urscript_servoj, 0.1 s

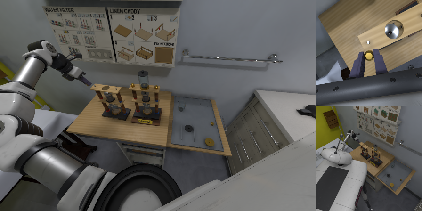R joints -53 102 84 61 69 84 38, 888 178 304, 25 -28 -93, -74 -68 1, 21. Torso joints 681. Base. Head -21 47. Camera 244 -29 672, 64 -24 -73, -36 -93 0
servoj([-0.9316, 1.7750, 1.4622, 1.0648, 1.1976, 1.4591, 0.6582])
rq_move(207)
set_torso([0.681])
set_base([0.000, 0.000, 0.0000])
set_head([-0.3667, 0.8203])

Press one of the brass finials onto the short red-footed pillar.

servoj([-0.9304, 1.7754, 1.4622, 1.0657, 1.1977, 1.4585, 0.6561])
rq_move(255)
